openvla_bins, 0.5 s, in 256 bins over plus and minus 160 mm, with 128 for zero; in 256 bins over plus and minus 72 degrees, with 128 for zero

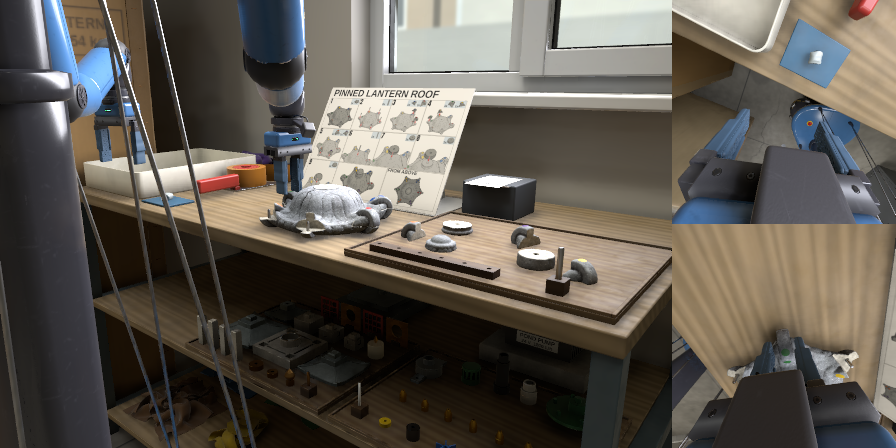R -103 -81 1239, 1 97 25, 72 -18 67, 30. L -489 -152 1289, 1 97 26, 90 10 -43, 94. Base. Camera 296, -1 -97 -25

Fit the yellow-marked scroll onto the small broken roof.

155 105 93 128 153 135 91 128 128 128 128 128 128 255 128 128 128
